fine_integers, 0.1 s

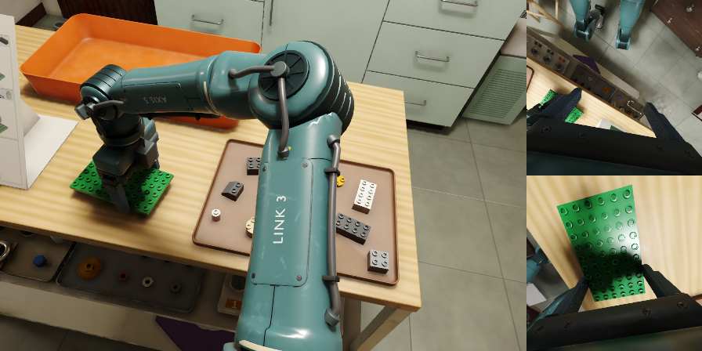R 503 -95 35, 0 0 -100, 86 -50 0, 94. L 332 119 217, 0 0 -100, 0 100 0, 110. Base. Camera 57 -202 589, 61 -17 -78, -19 -98 7
50328,-9490,3530,-27209,-15667,49,9450,33174,11904,21682,14,-31408,16,11000,0,0,0

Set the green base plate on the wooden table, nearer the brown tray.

49465,-11825,2771,-27218,-15652,96,7700,33181,11911,21706,14,-31413,8,11000,-12,1,0
